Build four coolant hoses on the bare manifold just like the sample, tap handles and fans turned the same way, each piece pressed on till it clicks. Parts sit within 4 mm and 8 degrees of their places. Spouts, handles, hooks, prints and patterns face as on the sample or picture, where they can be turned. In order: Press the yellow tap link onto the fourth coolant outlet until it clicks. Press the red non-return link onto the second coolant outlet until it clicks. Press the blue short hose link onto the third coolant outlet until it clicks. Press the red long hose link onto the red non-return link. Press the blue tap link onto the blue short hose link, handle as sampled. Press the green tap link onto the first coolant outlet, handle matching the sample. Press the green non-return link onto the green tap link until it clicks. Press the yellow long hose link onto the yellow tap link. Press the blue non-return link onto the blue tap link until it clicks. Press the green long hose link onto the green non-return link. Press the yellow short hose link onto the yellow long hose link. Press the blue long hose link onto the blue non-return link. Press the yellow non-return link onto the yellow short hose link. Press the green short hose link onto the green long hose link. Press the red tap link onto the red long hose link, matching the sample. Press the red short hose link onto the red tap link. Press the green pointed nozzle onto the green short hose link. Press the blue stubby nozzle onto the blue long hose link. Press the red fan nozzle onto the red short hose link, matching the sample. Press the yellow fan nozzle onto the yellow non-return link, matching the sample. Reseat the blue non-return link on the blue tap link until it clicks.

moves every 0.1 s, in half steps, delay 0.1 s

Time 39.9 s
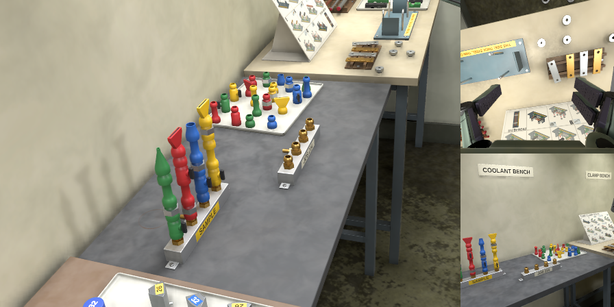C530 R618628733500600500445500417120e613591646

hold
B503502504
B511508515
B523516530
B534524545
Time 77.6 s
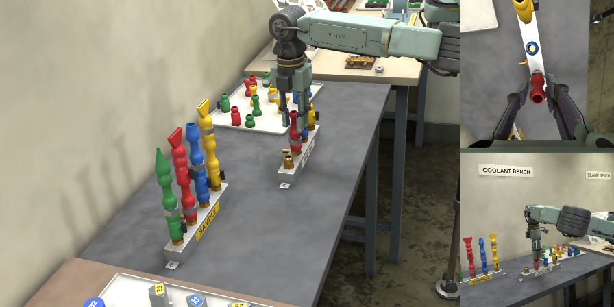C530 R521651543500600500583500445032e600597497

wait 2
R500488500
R500472500
R502450501
R504436507e504462513
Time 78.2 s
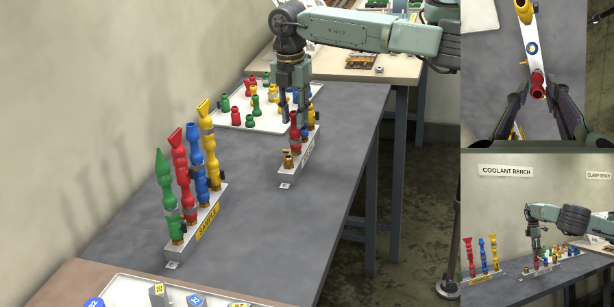C530 R522643543500600500583500445032e600594498

R513444525e502462514
R524462549
R532486578
R534502598
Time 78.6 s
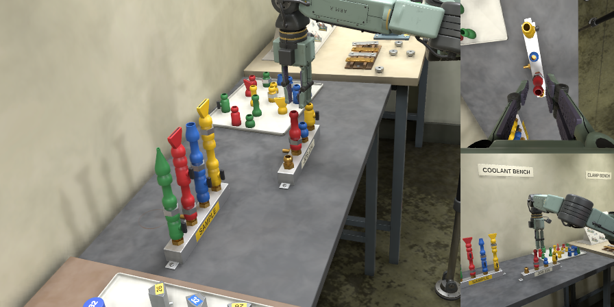C530 R526636552499600500584500445032e599588501

R530512608e450512514
R524518614e435516520
R516522614
R511522613e422504541
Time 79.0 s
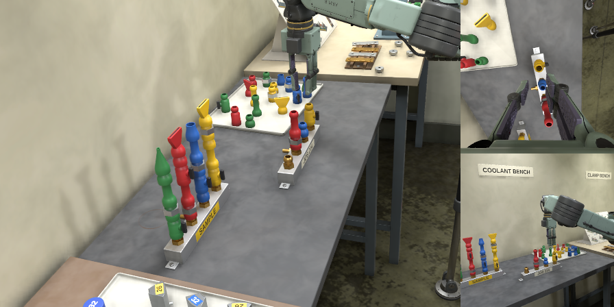C530 R531640575500600499583500445032e588588506

R507522614e409520546
R504526611
R501528612
R497528609e413524568
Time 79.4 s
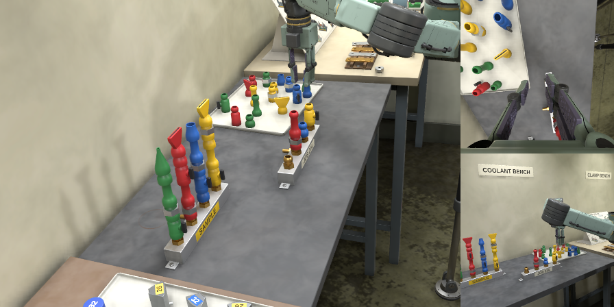C530 R532645599500600499583499445032e570589518

R496530609502500499500e413532574
R496534609e425520581
R496536605
R498538596
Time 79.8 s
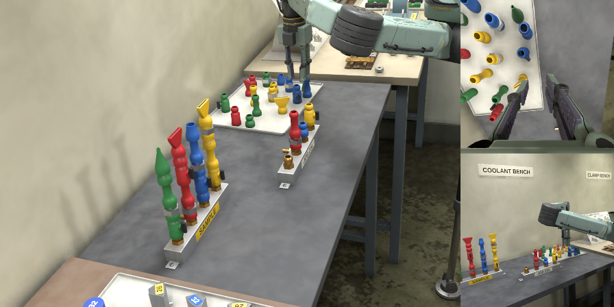C530 R532652622501600499584499445032e554594535

R499536569
R500530544
R499516519
R499506504
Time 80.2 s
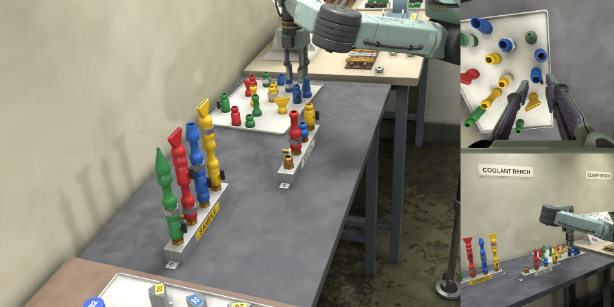C530 R532658632500600499583499445032e548596544

hold
hold
hold
R500516500
R501532502
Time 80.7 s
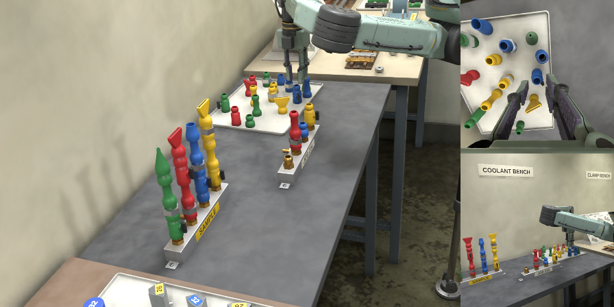C530 R532658632500600500583500445032e548596543

R501540502
R500534500500500500468
R500522500
R500510500
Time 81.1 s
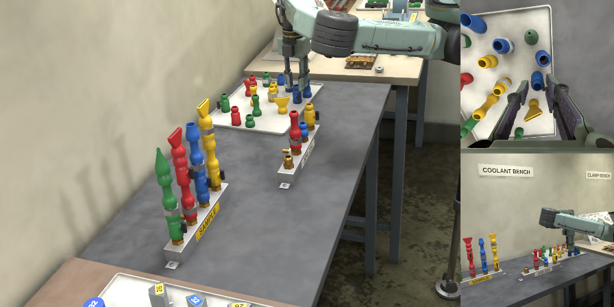C530 R532666632500600500583500445030e547599544

R500502500
hold
hold
hold
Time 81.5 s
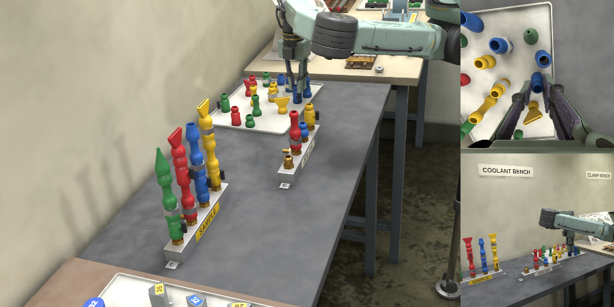C530 R532666632500600500583500445021e547599544

hold
R499488498
R498472492500498500500
R495446476500490500500
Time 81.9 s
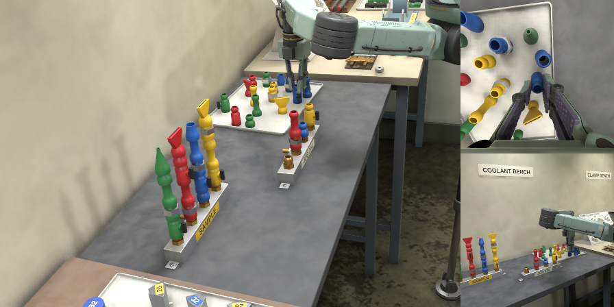C530 R532665632500600500584500445020e547598543

R494428456500482500500
R487422433500472500500
R482430414500464500500
R479444404500458500500
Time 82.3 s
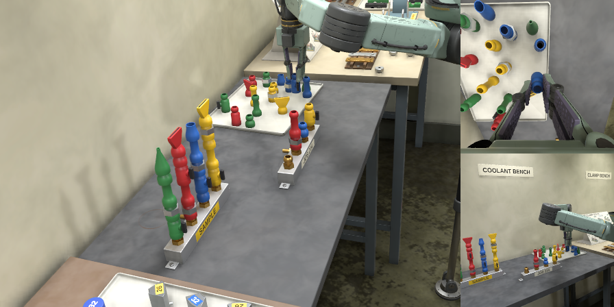C530 R530650622500600500591500459020e556591532

R477454398499456498500
R478462394498456499500
R479468390498454499500
R484476390498454501500
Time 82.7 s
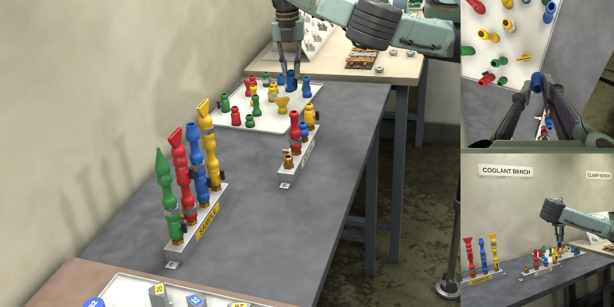C530 R525641600500600500599500489020e569588519

R489482387500452500500
R497488387500452500500
R505496384498452501500
R515510392498456501500
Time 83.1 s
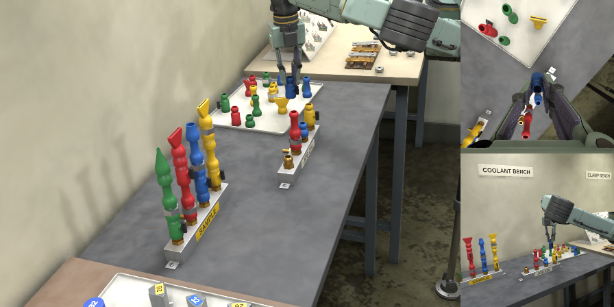C530 R523637576500600501597500524020e585587508

R523522404498460501500
R521528434499472498500
R514528461499484498500
R506518484
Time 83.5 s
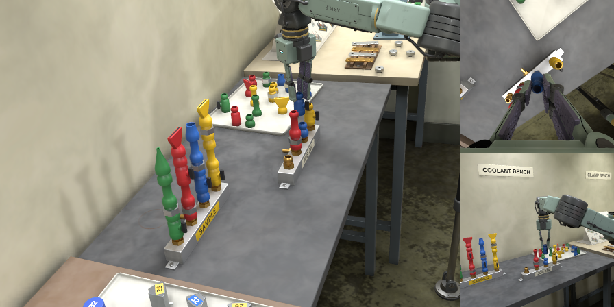C530 R528643558500600500588500548020e597590501

R503508495498498501500
hold
hold
hold
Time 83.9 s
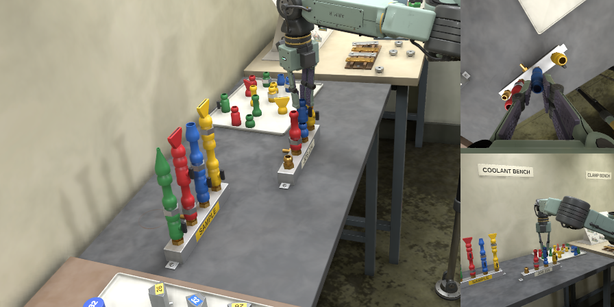C530 R528644558500600499587500548020e598590501

R501506502502500499500
R501514502
R500522500
R500524500
